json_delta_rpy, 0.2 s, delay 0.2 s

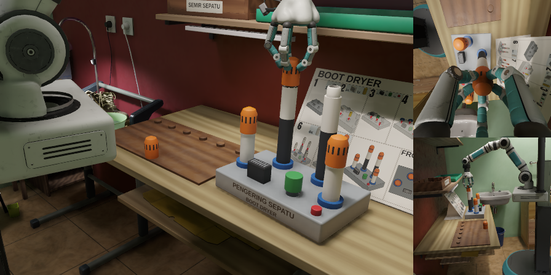R 626 -8 1084, 1 0 -100, 71 -71 1, 35, tips 0 -24 146, 25 -8 145, 15 22 146, -15 21 146, -23 -7 145. Base. Camera -1 -692 1254, 47 80 -37, 87 -50 1

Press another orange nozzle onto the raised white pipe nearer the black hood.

{"arm": {"position": {"x": -0.8, "y": 0.2, "z": -7.7}, "grip": 0.13}}
